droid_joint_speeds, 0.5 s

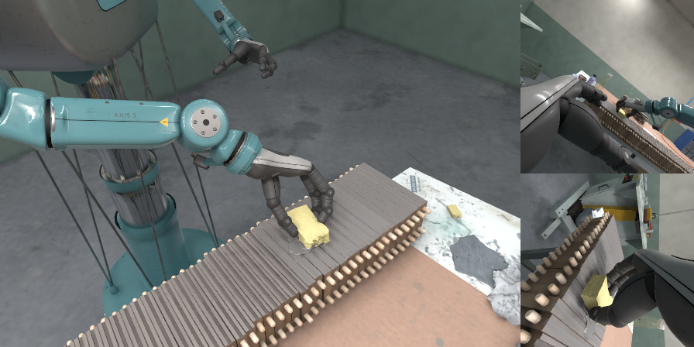R joints 11 34 -37 83 -5 -32 4, 478 -311 897, 36 -45 -82, 80 60 2, 30, tips 15 23 125, 21 67 125, 4 68 125. L joints 10 32 -55 65 -10 53 114, 308 73 967, -23 -97 -7, -96 24 -12, 96, tips 15 12 123, 21 -106 124, 4 -106 125. Torso joints 518. Camera 515 -762 1377, -17 75 -64, 99 15 -9

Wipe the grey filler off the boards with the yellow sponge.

[0.18, 0.09, -0.09, -0.24, 0.25, 0.19, -0.10, 0.71, 0.000, 0.000, 0.000, 0.000, 0.000, 0.000, 0.000, 0.000, 0.000, 0.00, 0.00, 0.00, 0.00, 0.00, 0.00, 0.00, 0.00, 0.000, 0.000, 0.000, 0.000, 0.000, 0.000, 0.000, 0.000, 0.000, 0.000]
